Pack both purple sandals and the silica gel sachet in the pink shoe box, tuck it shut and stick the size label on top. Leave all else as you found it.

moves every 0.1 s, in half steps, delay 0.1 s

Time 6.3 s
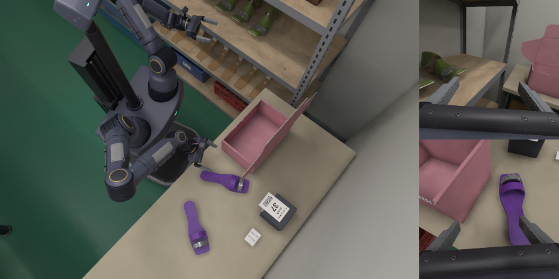C569 R495813341565575485477500403093e415732297 L497779506595507471471498404110e397713504

R502526426
R501524430498502499500
R501518446
R501510467500500500500
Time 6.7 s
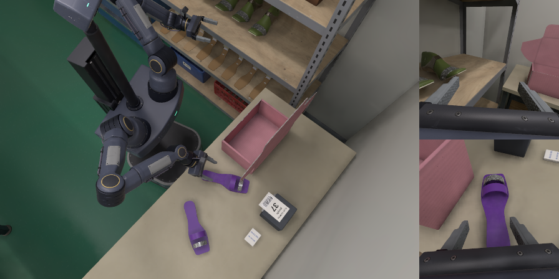C569 R495818329565574484476500403076e407735294 L497779506595507471471498404110e397713504

R500504484
hold
hold
hold
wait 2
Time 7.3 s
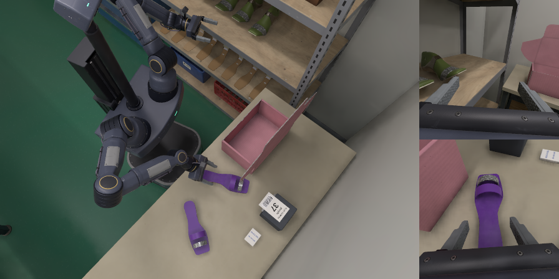C569 R495818327565574484477500403076e406735294 L497779506595507471471498404110e397713504

R499498502
hold
R499498502
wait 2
R503510500
R508524499
R514540499
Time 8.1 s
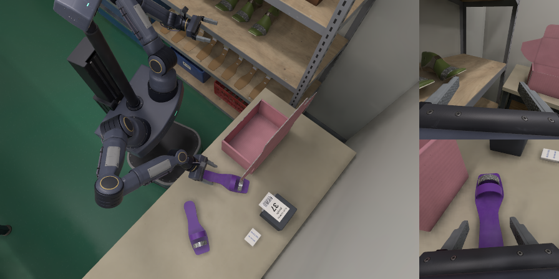C569 R497822327565574484477500403076e408737293 L497779506595507471471498404110e397713504

R515546497e523558482
R513542497
R508530499
R506516499
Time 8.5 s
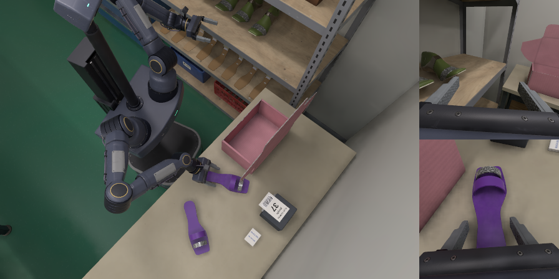C569 R499830327565574484477500403076e412747290 L497779506595507471471498404110e397713504

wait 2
R497498500500500500460
R497498500500500500460
R499498502500500500460
hold
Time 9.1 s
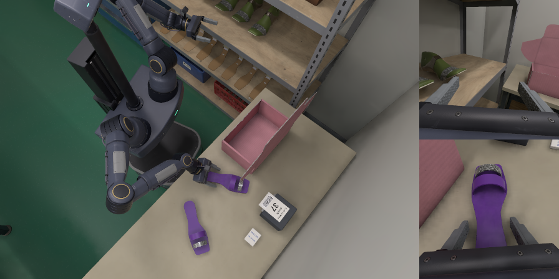C569 R499830327565574484477500403075e412748290 L497779506595507471471498404110e397713504

R500500500
R498500499500500500460
R499500502500500500460
R500500500500500500490
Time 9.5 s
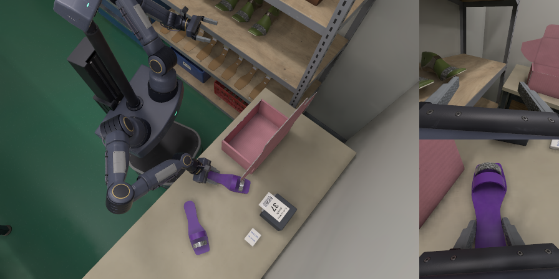C569 R499830327565574484476500403048e412748290 L497779506595507471471498404110e397713504

R500500500500500500490
R500500500500500500490
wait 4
R500486500
R497468500
R489438504
R475416508
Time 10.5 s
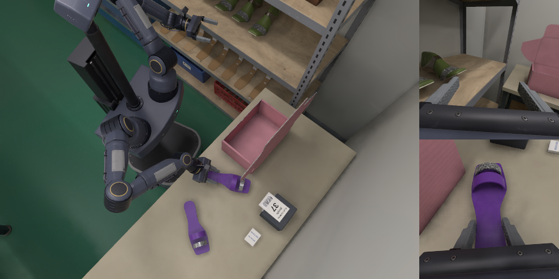C569 R498824327565575484476500403048e410740292 L497779506595507471471498404110e397713504

R456408512
R438412518e423404545
R431412523500498497500
R440416531498492499500
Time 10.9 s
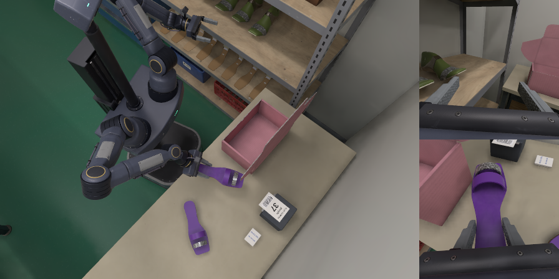C569 R487804331565574484477500403048e394718303 L497779506595507471471498404110e397713504

R474424546499482502500
R510432560499474502500e478446560
R545448564497466500500e518494507
R568462562497462500500e551528467
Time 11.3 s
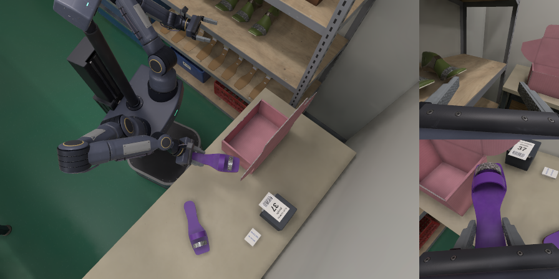C569 R489789344566575497499497400048e388706315 L497779506595507471471498404110e397713505

R581474562497462500500e575548451
R585480561497462500500
R587486555497462500500
R590488552497462500500
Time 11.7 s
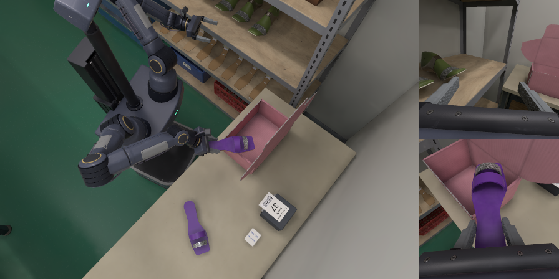C569 R508786357563576514527496404048e407718305 L497779506595507471471498404110e397713504

R588494545497462500500
R592498540497462500500
R594504531498464499500
R599510522498462499500
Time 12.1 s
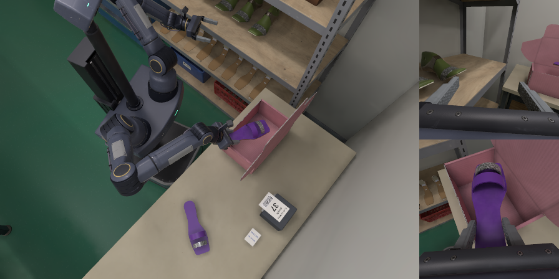C569 R525786364557577528550495413048e428734303 L497779506595507471471498404110e397713504

R596518513496464499500
R589522506496468499500
R566518503498476499500
R540510499498484499500
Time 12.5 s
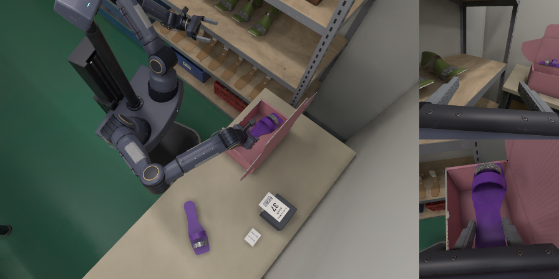C569 R544791367547579539569495428048e446749308 L497779506595507471471498404110e397713504

R517500498
hold
R498496499501500498500
hold
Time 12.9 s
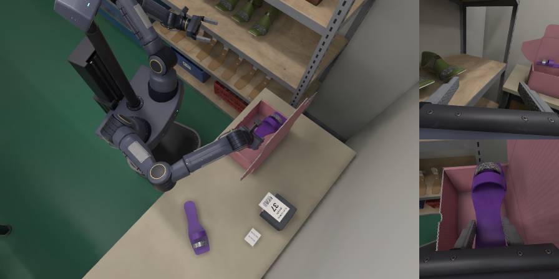C569 R546791366547579540571494430048e448751310 L497779506595507471471498404110e397713504

hold
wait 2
R496496499
hold
R496496499
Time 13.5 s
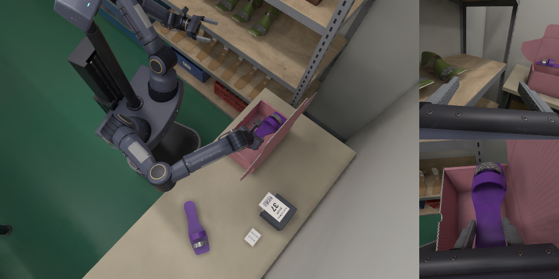C569 R546791366547579541571494430048e448751309 L497779506595507471471498404110e397713504

hold
hold
R498508499497500500500
R501522498492502504500
R506544499484502507500
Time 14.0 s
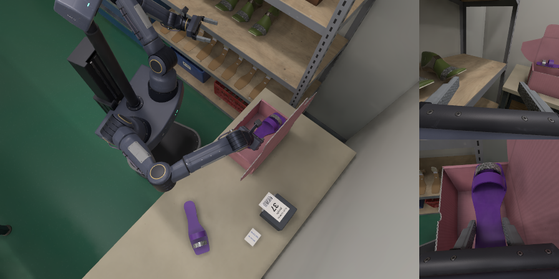C569 R546795366545581537571492430048e449750310 L497779506595507471471498404110e397713504

R508564499478502510500
R507578498477502512500
R504578498480502512500
R501570496485502508500
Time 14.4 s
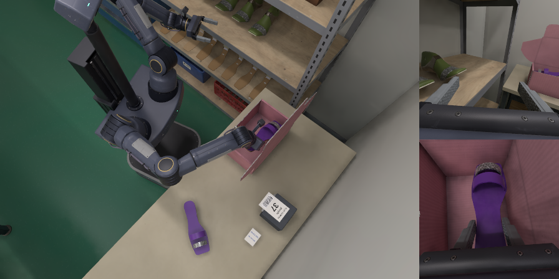C569 R548809366538589524571488431048e455752317 L497779506595507471471498404110e397713504

R498558496493502505500
R495546493
R495542491499500502500
R496544489
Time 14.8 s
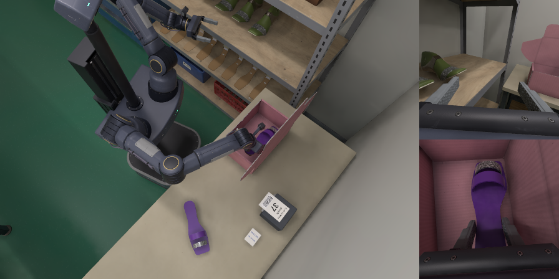C569 R548821365537590521571488430048e457757317 L497779506595507471471498404110e397713504

R498542490
R496534492
R497526495500500500518
R497514497
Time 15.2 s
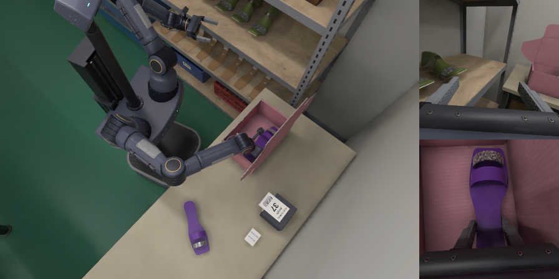C569 R548829363536591521571488431048e457761317 L497779506595507471471498404110e397713504

hold
hold
hold
hold
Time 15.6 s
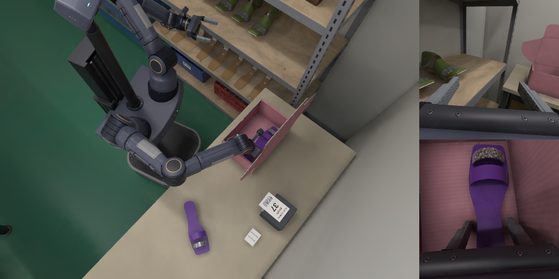C569 R548829363536591521571488431066e458761317 L497779506595507471471498404110e397713504

hold
hold
R497484500
R494468501
R492440504e494474498
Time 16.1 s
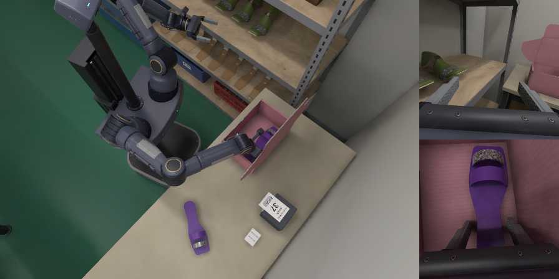C569 R548825363536591521571488431066e457760317 L497779506595507471471498404110e397713504

R489418504e491464498
R480404502
R470400498
R463400495500504500500
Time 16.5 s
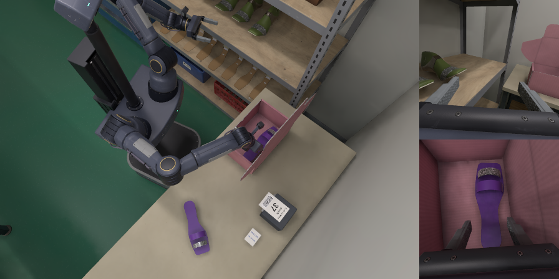C569 R544807363536591521571488431066e453750316 L497779506595507471471498404110e397713504

R460408492498508499510
R462430489500518497500
R470454486501526496500
R480474483501532493500
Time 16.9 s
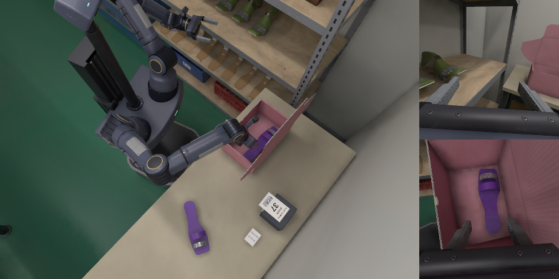C569 R537792361540590516561486422075e445738313 L497779506595507471471498404110e397713504

R486484483501536493500
R487488484501536493500
R486490483501534493500
R484490482501536493500
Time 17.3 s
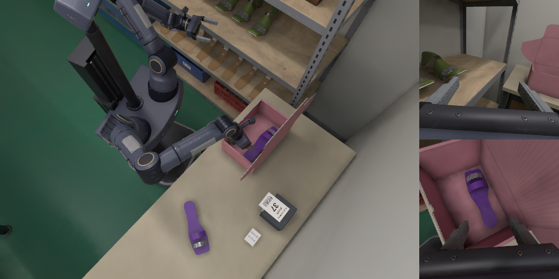C569 R534789357549587503535483408076e440731313 L497779506595507471471498404110e397713504

R484490482501536493500
R481492479501536493500
R478494474501534493500e480478502
R473496470501534493500
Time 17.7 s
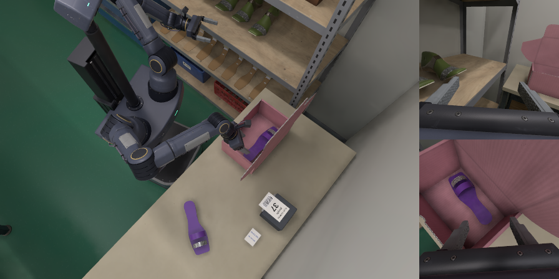C569 R531788353552585491512483402076e436724315 L497779506595507471471498404110e397713504

R470500464501536493500
R467504459501536493500
R462506455501536493500
R457510448501536493500
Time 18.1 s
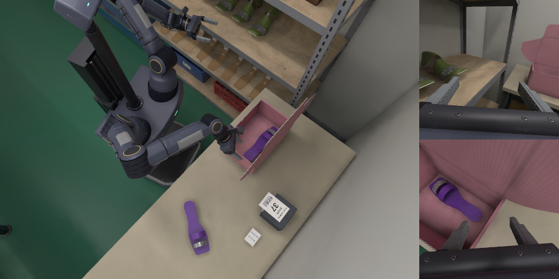C569 R523789343553582476481484403076e430719315 L497779506595507471471498404110e397713504

R452512445501536493500
R449516439501536493500
R445518435501536493500
R441522430501536493500e463490488
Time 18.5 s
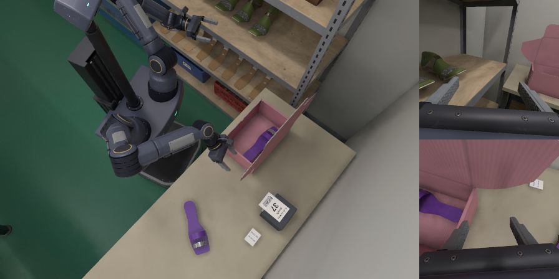C569 R513792332550579465458486410076e423715315 L497779506595507471471498404110e397713504

R436526423501536493500e462494486
R435528425501534493500e462492489
R435528425499534494500e465492492
R434530424499536494500e469496490
